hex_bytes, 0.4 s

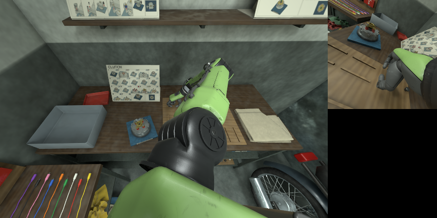R 76 659 531, -4 99 -12, -100 -4 -1, 12, tips 17 28 106, 18 66 108, 6 44 74, -10 40 66. Base. Head -66 52. Camera 730, 0 79 61, 100 0 0

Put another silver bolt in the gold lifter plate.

6D74748207D4849B85E03800800800800800800800800800800800800800800800800800
